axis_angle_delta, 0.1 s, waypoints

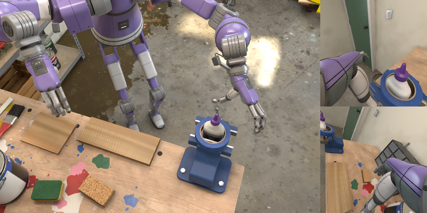R 483 -320 1163, 0 0 -100, 100 0 0, 96, tips 15 -12 123, 21 106 124, 4 106 125, -13 107 122. L 725 145 1053, 22 -47 -85, -94 -34 -5, 96, tips 15 36 106, 21 -129 107, 4 -130 108, -13 -131 104. Camera 1063 -198 1793, -54 17 -83, 40 91 -7

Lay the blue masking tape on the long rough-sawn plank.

right position: 0.0 0.0 0.0
left position: 0.1 -3.7 1.6; rotation: 0.61 0.68 0.41 6.1; thumb: 0.1 0.0 0.0; index: 0.0 0.0 0.0; middle: 0.0 0.0 0.0
